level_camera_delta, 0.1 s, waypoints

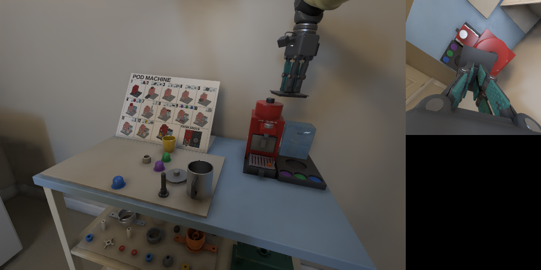R 290 59 608, 0 100 1, -10 -1 100, 11. Camera 341, 2 38 93, 100 -7 0

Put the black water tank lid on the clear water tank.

R540510512500518499489
